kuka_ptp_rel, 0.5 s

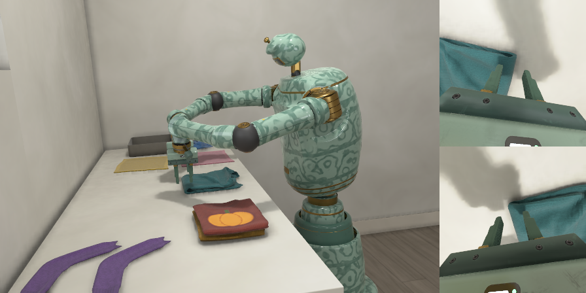R joints 102 20 -100 74 -108 87 -62, 590 -77 854, 0 14 -99, -100 1 0, 40. L joints 88 20 -77 75 -133 106 109, 589 76 857, 1 -15 -99, 100 -1 1, 40. Torso joints 239. Base. Camera 635 1463 1282, -13 -97 -22, -99 15 -6

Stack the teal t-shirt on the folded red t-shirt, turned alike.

R: PTP_REL {A1 -2.37, A2 -0.14, A3 -0.46, A4 -0.21, A5 -0.91, A6 -2.32, A7 1.03}
L: PTP_REL {A1 -2.80, A2 0.82, A3 -0.18, A4 1.99, A5 -1.09, A6 -2.12, A7 1.91}
